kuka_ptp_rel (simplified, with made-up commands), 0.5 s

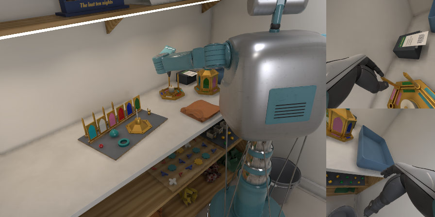R joints 10 25 -5 139 18 -101 23, 399 -253 142, 0 0 -100, 100 0 0, 96, tips 15 -12 123, 21 106 124, 4 106 125. L joints 71 47 -69 68 53 -51 34, 651 386 133, 6 0 -100, -99 -14 -6, 9, tips 15 -30 124, 16 -64 126, 6 -44 75. Torso joints 349. Base. Camera -878 512 733, 87 -4 -50, -8 -100 -6

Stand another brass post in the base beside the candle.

R: PTP_REL {A1 0.01, A2 -0.01, A3 -0.04, A4 0.05, A5 -0.04, A6 -0.05, A7 0.02}
L: PTP_REL {A1 2.98, A2 8.63, A3 1.36, A4 9.64, A5 3.71, A6 -5.62, A7 -0.27}
L: GRIP(9.3)
